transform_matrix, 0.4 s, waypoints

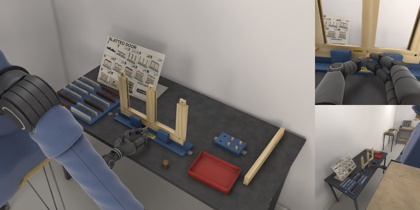R 668 -159 49, 100 -1 -2, -1 -100 1, 2, tips 0 -14 176, 15 14 178, -15 7 176. Base. Camera -350 -1003 1331, 62 45 -64, 59 -80 0
matrix: 0.017 -0.012 1.000 0.668 0.014 -1.000 -0.012 -0.159 1.000 0.014 -0.017 0.049; gripper: 0.002; thumb: 0.000 -0.014 0.176; index: 0.015 0.014 0.178; middle: -0.015 0.007 0.176
base: 0.000 0.000 0.000

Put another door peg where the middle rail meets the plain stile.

matrix: 0.009 -0.010 1.000 0.683 0.006 -1.000 -0.010 -0.156 1.000 0.006 -0.009 0.047; gripper: 0.000; thumb: 0.000 -0.010 0.175; index: 0.015 0.006 0.175
base: 0.000 0.000 0.001
